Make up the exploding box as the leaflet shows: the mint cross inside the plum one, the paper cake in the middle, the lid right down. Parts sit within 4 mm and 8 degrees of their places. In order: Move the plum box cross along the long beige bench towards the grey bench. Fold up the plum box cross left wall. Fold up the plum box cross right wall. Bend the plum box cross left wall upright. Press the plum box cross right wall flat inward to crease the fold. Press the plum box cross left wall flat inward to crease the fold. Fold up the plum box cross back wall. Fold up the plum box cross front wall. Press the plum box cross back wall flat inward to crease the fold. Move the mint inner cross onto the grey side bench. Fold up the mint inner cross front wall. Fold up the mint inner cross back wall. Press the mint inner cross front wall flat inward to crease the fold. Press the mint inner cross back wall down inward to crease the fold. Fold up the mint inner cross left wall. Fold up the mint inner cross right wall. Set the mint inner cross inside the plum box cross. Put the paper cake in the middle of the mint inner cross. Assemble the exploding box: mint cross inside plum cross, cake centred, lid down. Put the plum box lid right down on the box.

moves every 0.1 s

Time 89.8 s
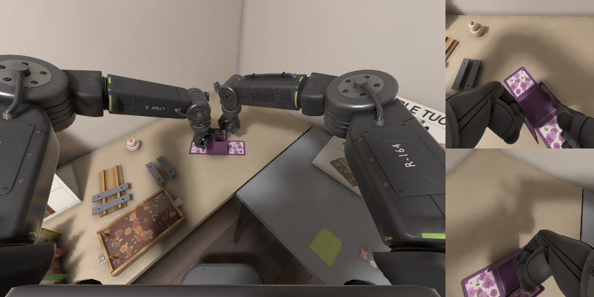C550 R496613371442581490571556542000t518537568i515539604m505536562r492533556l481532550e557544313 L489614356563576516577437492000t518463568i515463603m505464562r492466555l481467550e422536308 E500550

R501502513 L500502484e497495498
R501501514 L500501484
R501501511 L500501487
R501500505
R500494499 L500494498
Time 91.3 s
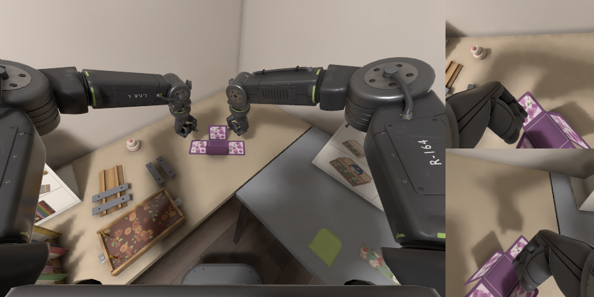C550 R504611368441580510581558509000t518537568i515539604m505536562r492533556l481532550e563539312 L469611367561579507579440491000t518463568i515463603m505464562r492466555l481467550e415538306 E500550

R461541497491505502500 L457542507490501494500
R465537498 L476539502494500496500
R475530498 L490531499
R484524498 L500524498
R491520499 L504519498
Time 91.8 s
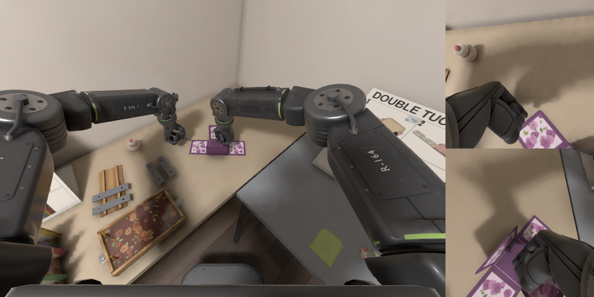C550 R492625367440580506580560501000t518537568i515539604m505536562r491533556l481532550e550551314 L459625368566575499575434497000t518463568i515463603m505464562r492466555l481467550e413549305 E500550

R495518499 L504512499
R498516499
R500511499
hold
Ri500502501
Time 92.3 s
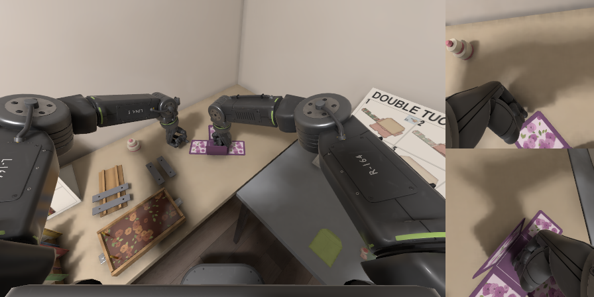C550 R490630367440580506580560501000t518537568i515537603m505536562r492533556l481532550e548555314 L459628368566575500575434497000t518463568i515463603m505464562r492466555l481467550e414551306 E500550

Ri500502501
R500501499i499505502
Ri499504501
Ri499505502
L501500499
L502503499
Ri499506502 L504507499
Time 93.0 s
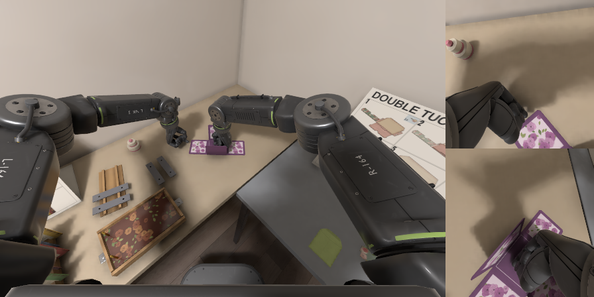C550 R490630367440580506580560501000t518537568i515536603m505536562r492533556l481532550e548555314 L460629368566576500575434497000t518463568i515463603m505464562r492466555l481467550e414551306 E500550

Ri498507502 L505507499
Ri498508503 L506505499
Ri499507502 L506502499
Ri498508503 L506500499
Ri498509503 L506500499
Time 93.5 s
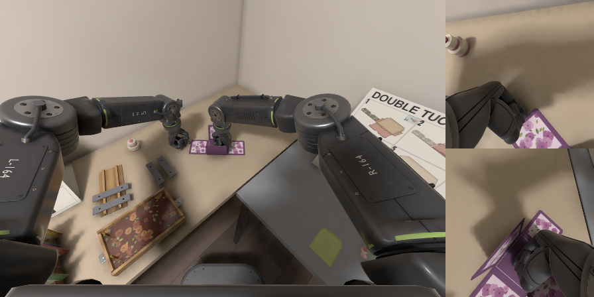C550 R490630367440580506580560501000t518537568i515537603m505536562r492533556l481532550e548555314 L461631368565576500576435497000t517464568i515463603m505464562r492466555l481467550e415552307 E500550

L506500499i499498501
L505499500
Ri498509503 L505498499i499497501
Ri498510503 L505496499i499496501
L504493499i499496501
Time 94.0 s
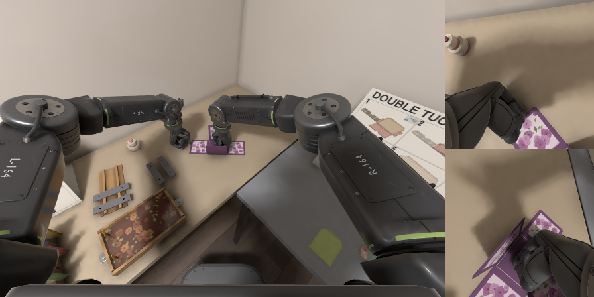C550 R490630367440580506580560501000t518537568i515537604m505536562r492533556l481532550e548555314 L462630368565576500576435497000t518463568i515461604m505464562r492466555l481467550e416552307 E500550

Ri498511503 L504489499i499496501e502493502
L505486499e502491500
Ri498512503 L506483498e503488501
Ri498513503 L508482498e503490501
L510482498500501500500
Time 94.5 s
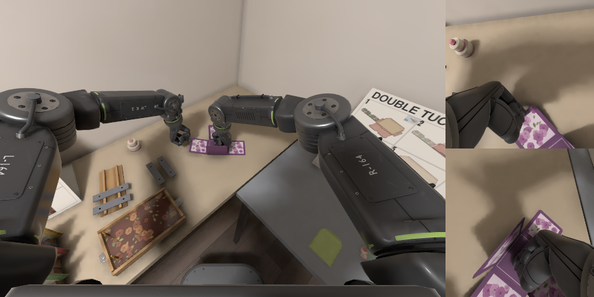C550 R490630367440580506580560501000t518537568i515538604m505536562r492533556l481532550e548555314 L464625368565576500576435497000t518463568i514457605m505464562r492466555l481467550e416548307 E500550

L511483499i500501500
L513484499
L512485499i500502499
Ri497514503 L503489499
L490497499i500503499
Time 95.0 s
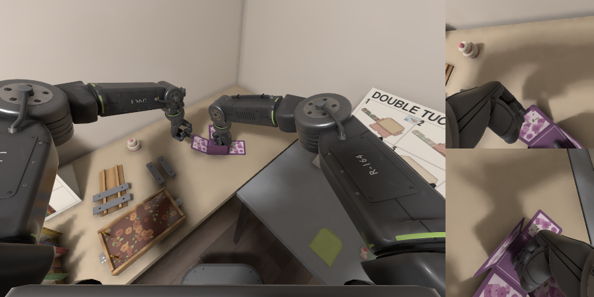C550 R490630367440580507580560501000t518537568i515538604m505536562r492533556l481532550e548555314 L466619368565576500576435497000t518463568i514456605m505464562r492466555l481467550e417545307 E500550

L479511500i500503499
L474524500i501504499
Ri497515504 L481529500i500503499
L491528499
Ri497516504 L499519499i500499500
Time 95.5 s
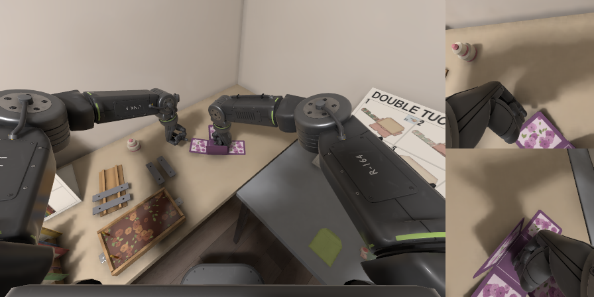C550 R490630367440580506580560501000t518537568i515538604m505536562r492533556l481532550e548555314 L459626368566575499575434496000t518463568i515461604m505464562r492466555l481467550e414549306 E500550

Ri497514503 L501510499i500499500
Li500501500
hold
Ri497517504
Li500499500
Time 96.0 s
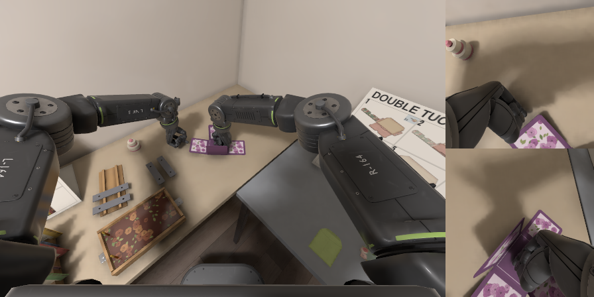C550 R490630367440580506580560501000t518537568i515538604m505536562r492533556l481532550e548555314 L459629368566575499575434496000t518463568i515461604m505464562r492466555l481467550e414550306 E500550

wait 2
Ri497517504 L501500500
Li500499500
Ri497518504
L501499500i500499500
Li499498501
hold
Li500499501
Li500499500
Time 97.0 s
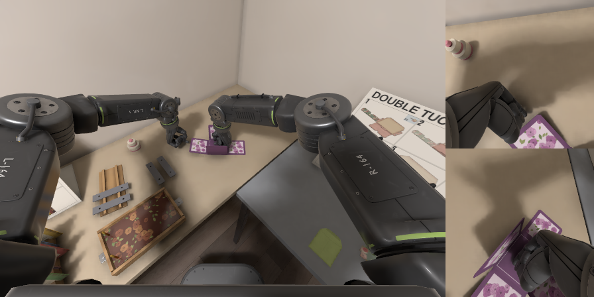C550 R490630367440580507580560501000t518537568i515539604m505536562r492533556l481532550e548555314 L460629368566575499575434496000t518463568i515461604m505464562r492466555l481467550e414550307 E500550

L502501499i500499500
L505502498500499500500
Ri497518503 L508503498
L511502498
L511498499
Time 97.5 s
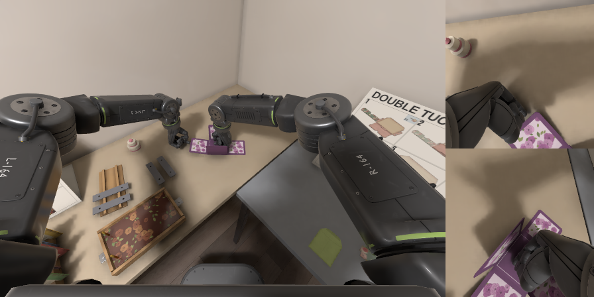C550 R490630367440580507580560501000t518537568i515539604m505536562r492533556l481532550e548555314 L461629368566575500575434497000t518463568i515460604m505464562r492466555l481467550e415551307 E500550

Ri497517503 L510493499
L510486499501499500500
Ri497518503 L511480499502500500500
Ri497518503 L513476499503500501500
L515475498503500501500
